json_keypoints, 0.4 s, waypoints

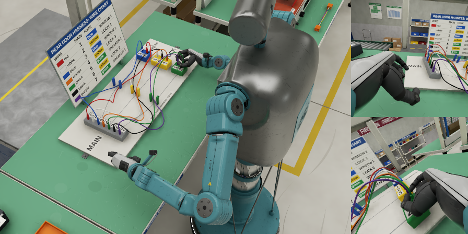R 486 -234 56, 69 64 -35, 68 -73 0, 3, tips 20 33 105, 19 58 107, 6 43 65. L 383 348 94, 35 -66 -67, -93 -34 -15, 39, tips 15 -10 115, 15 -84 116, 6 -44 74. Base. Camera -252 1070 1443, 32 -56 -77, -87 -49 -1
{"right": {"points": [403.9, -310.7, 97.2, 478.6, -225.9, 55.5, 494.0, -242.3, 55.6], "thumb": [19.7, 33.2, 105.5], "index": [18.6, 58.1, 107.4], "middle": [6.3, 43.4, 65.5]}, "left": {"points": [340.1, 426.6, 174.0, 355.2, 337.7, 89.6, 410.0, 358.0, 98.6], "thumb": [14.8, -9.7, 115.2], "index": [15.0, -84.0, 116.3], "middle": [6.2, -43.6, 73.9]}, "base": [0.0, 0.0, 0.000]}

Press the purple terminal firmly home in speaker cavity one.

{"right": {"points": [395.1, -311.6, 109.2, 467.3, -223.9, 67.7, 487.9, -246.0, 67.9], "thumb": [17.6, 28.7, 105.8], "index": [17.6, 65.9, 106.9], "middle": [6.3, 43.2, 73.4]}, "left": {"points": [340.0, 426.6, 173.9, 354.9, 337.5, 89.5, 410.2, 358.1, 98.6], "thumb": [14.2, -9.8, 115.7], "index": [15.8, -84.4, 116.7], "middle": [6.1, -43.6, 74.1]}, "base": [0.1, 0.0, 0.000]}
